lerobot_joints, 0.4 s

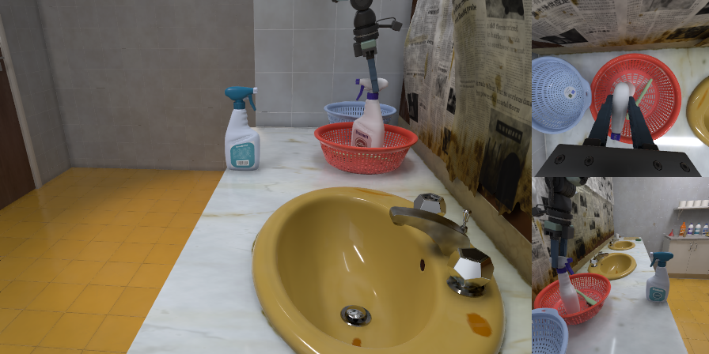R joints -97 76 111 50 93 51 4, 258 560 1049, 13 23 -96, 62 -78 -10, 25. Torso joints 871. Camera 940 -419 1224, -72 59 -37, 64 77 -1
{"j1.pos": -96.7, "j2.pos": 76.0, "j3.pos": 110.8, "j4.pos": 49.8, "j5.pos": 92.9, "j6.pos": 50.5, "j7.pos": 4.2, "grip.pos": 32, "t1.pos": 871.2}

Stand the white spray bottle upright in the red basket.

{"j1.pos": -96.0, "j2.pos": 75.1, "j3.pos": 110.8, "j4.pos": 48.1, "j5.pos": 92.7, "j6.pos": 50.0, "j7.pos": 4.9, "grip.pos": 0, "t1.pos": 871.3}
